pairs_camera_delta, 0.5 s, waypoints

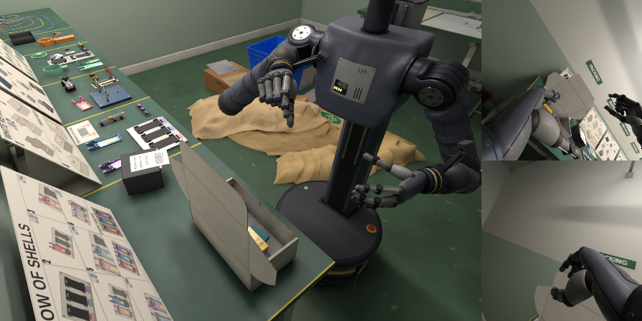R 99 -92 611, 6 97 -25, -33 -22 -92, 21, tips 15 22 125, 15 72 125, 6 43 75, -10 40 66, -22 40 59. L 282 28 668, -90 -34 28, 44 -63 65, 96, tips 15 12 123, 21 -106 124, 4 -106 125, -13 -107 122, -28 -104 102. Base. Camera 670, -2 -75 -66

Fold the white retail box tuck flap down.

R: position x=-37 y=+22 z=-12 rotation rx=+9.2 ry=+30.5 rz=+5.9 grip=+1 thumb thumb_x=+0 thumb_y=+0 thumb_z=+0 index index_x=+0 index_y=+1 index_z=+0 middle middle_x=+0 middle_y=+0 middle_z=+0 ring ring_x=-1 ring_y=+0 ring_z=+0 little little_x=+0 little_y=+0 little_z=+0 | L: position x=+0 y=+0 z=+0 | base forward=+0 left=+0 turn_left=+0.0
